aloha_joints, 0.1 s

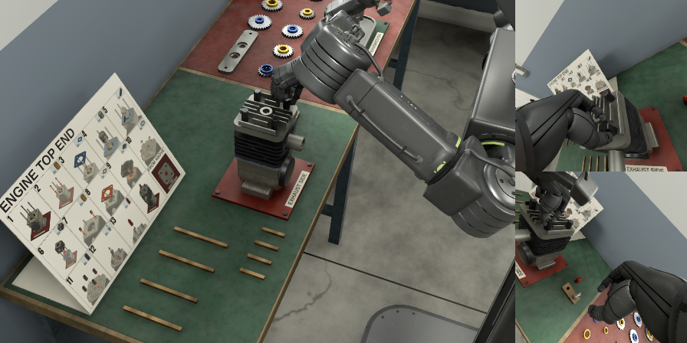R joints 129 81 -125 128 75 -58 36, 454 -289 1072, 0 0 -100, 97 26 0, 15, tips 13 20 104, 13 58 105, 5 37 62, -8 34 55, -18 33 50. L joints 116 -8 -117 90 82 -81 122, 500 -82 1041, 3 3 -100, -90 -44 -3, 9, tips 11 -23 105, 15 -53 105, 5 -37 61, -8 -34 54, -18 -34 49. Torso joints 759. Base. Camera 150 930 1954, 26 -63 -73, -92 -38 1
[2.020, -0.132, -2.048, 1.569, 1.438, -1.406, 2.127, 0.11, 0.011, -0.023, 0.105, 0.015, -0.053, 0.105, 0.005, -0.037, 0.061, -0.008, -0.034, 0.054, -0.018, -0.034, 0.049, 2.244, 1.420, -2.177, 2.237, 1.317, -1.012, 0.634, 0.18, 0.013, 0.020, 0.104, 0.013, 0.058, 0.105, 0.005, 0.037, 0.062, -0.008, 0.034, 0.055, -0.018, 0.033, 0.050, 0.759, 0.000, 0.000, 0.000]

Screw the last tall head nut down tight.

[2.019, -0.132, -2.049, 1.570, 1.437, -1.406, 2.128, 0.13, 0.014, -0.022, 0.104, 0.013, -0.056, 0.105, 0.005, -0.037, 0.062, -0.008, -0.034, 0.056, -0.017, -0.033, 0.050, 2.244, 1.420, -2.177, 2.237, 1.317, -1.012, 0.633, 0.18, 0.012, 0.020, 0.104, 0.012, 0.058, 0.105, 0.005, 0.037, 0.062, -0.008, 0.034, 0.055, -0.018, 0.033, 0.050, 0.759, 0.000, 0.000, 0.000]
